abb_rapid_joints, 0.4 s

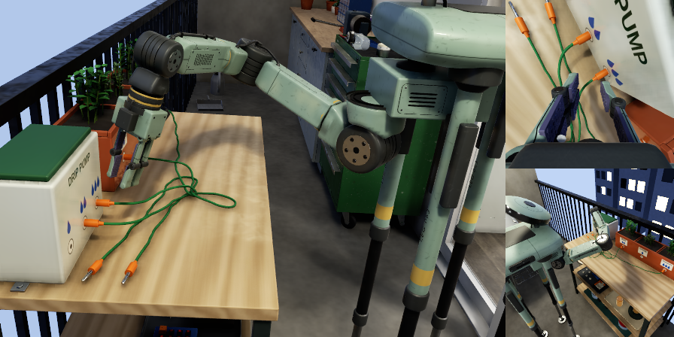R joints 44 108 -75 104 99 -87 3, 748 111 124, 29 8 -95, 83 -51 22, 32. Torso joints 597. Base. Camera 560 981 539, -7 -91 -41, -100 5 7
MoveAbsJ [44.4,108.5,-75.1,104.4,98.6,-87.2,3.2], vmax, fine, tool0;
g_MoveTo 32.5;
Set_torso [596.7];
Set_base [0.0,0.0,0.0];

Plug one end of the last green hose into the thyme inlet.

MoveAbsJ [27.7,105.3,-79.3,90.9,100.9,-87.8,-5.0], vmax, fine, tool0;
Set_base [-0.1,0.0,0.0];
